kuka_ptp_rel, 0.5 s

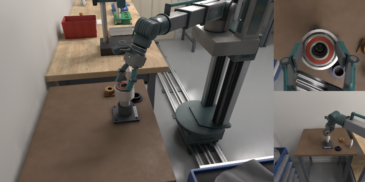R joints -42 95 154 139 -9 -68 -162, 701 554 169, 43 21 -88, 44 -90 0, 61. Torso joints 657. Camera 753 1239 628, -12 -80 -59, -99 15 0

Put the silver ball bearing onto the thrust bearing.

PTP_REL {A1 -0.03, A2 -0.05, A3 0.1, A4 0.1, A5 -0.01, A6 0.02, A7 0.04}
GRIP(80.1)
